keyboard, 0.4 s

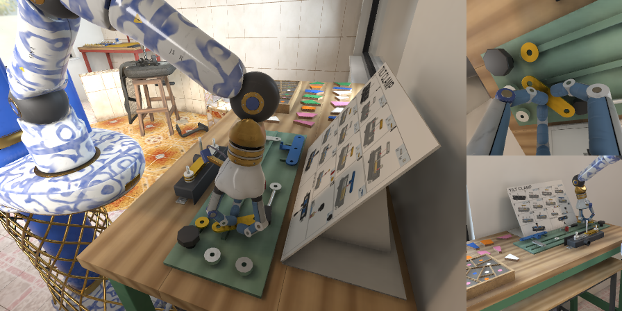R -20 363 336, -18 98 -7, 93 19 32, 13, tips 0 -2 129, 20 8 132, -19 7 132. Base. Camera 1246, -3 52 85, 100 6 0

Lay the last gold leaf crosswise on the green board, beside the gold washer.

> a29 f1 w39 e26 x13
